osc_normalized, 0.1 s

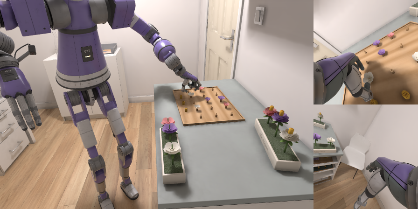R 379 -302 273, 0 0 -100, 100 0 0, 96, tips 15 -12 123, 21 106 124, 4 106 125, -13 107 122. L 255 491 42, 0 0 -100, -40 -91 0, 27, tips 16 -18 107, 16 -75 108, 6 -44 74, -10 -40 66. Base. Camera 994 -301 542, -72 52 -47, 61 79 -6

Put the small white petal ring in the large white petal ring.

[0.000, 0.000, 0.000, 0.000, 0.000, 0.000, -1.00, 0.000, 0.000, 0.000, 0.000, 0.000, 0.000, 0.000, 0.000, 0.000, 0.000, 0.000, 0.000, -0.001, 0.004, -0.016, 0.000, 0.000, 0.000, 0.44, 0.000, 0.000, 0.000, 0.000, 0.000, 0.000, 0.000, 0.000, 0.000, 0.000, 0.000, 0.000, 0.000, 0.000, 0.000]
